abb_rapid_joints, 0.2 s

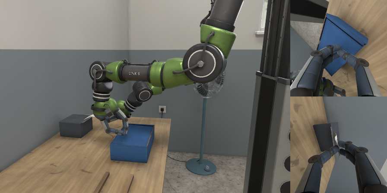R joints -21 -2 77 -23 -41 37, 605 -107 109, 98 -6 -20, 20 -2 98, 0, tips 0 -6 144, 12 6 147, -12 7 146. L joints -18 10 80 -5 -84 -137, 450 61 97, -48 -22 -85, 77 36 -53, 0, tips 0 5 143, 12 -4 146, -12 -3 146. Torso joints 834. Base. Camera 248 768 396, 16 -96 -22, -99 -16 0
T_ROB_R: MoveAbsJ [-21.4,-2.4,77.4,-22.7,-41.5,37.3], vmax, fine, tool0;
T_ROB_R: g_MoveTo 0.0;
T_ROB_R: Set_thumb [0.0,-6.1,144.4];
T_ROB_R: Set_index [11.5,6.2,146.8];
T_ROB_R: Set_middle [-11.5,7.0,145.9];
T_ROB_L: MoveAbsJ [-17.8,9.8,80.1,-5.5,-84.1,-136.9], vmax, fine, tool0;
T_ROB_L: g_MoveTo 0.0;
T_ROB_L: Set_thumb [0.0,4.5,143.3];
T_ROB_L: Set_index [11.5,-3.5,146.2];
T_ROB_L: Set_middle [-11.5,-3.4,145.6];
Set_torso [833.6];
Set_base [0.0,0.0,0.0];

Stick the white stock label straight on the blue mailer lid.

T_ROB_R: MoveAbsJ [-27.4,-10.6,91.0,-19.9,-51.9,37.6], vmax, fine, tool0;
T_ROB_R: g_MoveTo 0.6;
T_ROB_R: Set_thumb [0.0,3.4,140.0];
T_ROB_R: Set_index [11.5,-2.6,143.0];
T_ROB_R: Set_middle [-11.5,0.8,143.3];
T_ROB_L: MoveAbsJ [-17.8,9.7,80.3,-5.5,-84.1,-136.9], vmax, fine, tool0;
T_ROB_L: g_MoveTo 0.3;
T_ROB_L: Set_thumb [0.0,4.5,144.2];
T_ROB_L: Set_index [11.5,-3.4,145.9];
T_ROB_L: Set_middle [-11.5,-3.9,145.4];
Set_base [0.2,0.0,0.0];
